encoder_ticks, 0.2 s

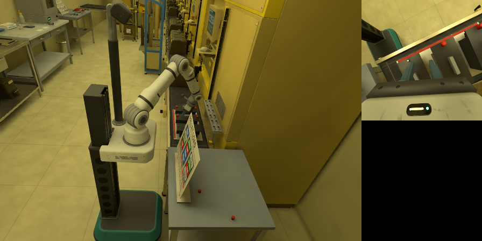R joints -46 48 97 29 48 43, 371 435 130, -37 14 -92, 33 94 1, 38. Torso joints 611. Base. Camera 209 -997 1048, 9 82 -56, 99 -3 10
1526,2597,3156,2376,2593,2540,38,611,0,0,2048

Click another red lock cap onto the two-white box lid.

1577,2576,3205,2329,2590,2464,38,611,0,0,2048
